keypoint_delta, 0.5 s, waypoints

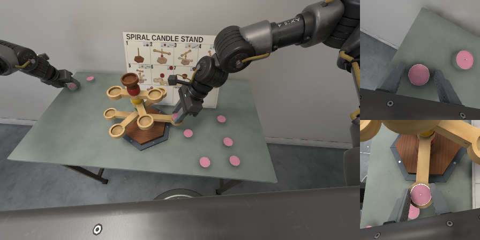R -14 430 317, -49 87 -9, -18 0 98, 36. L -578 504 578, -9 87 49, 98 0 18, 56. Base. Head -4 55. Camera 1268, 0 82 57, 100 0 0

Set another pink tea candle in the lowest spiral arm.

R500500500504500481497500520 L500500500472500495530499506 B500500500 E501500
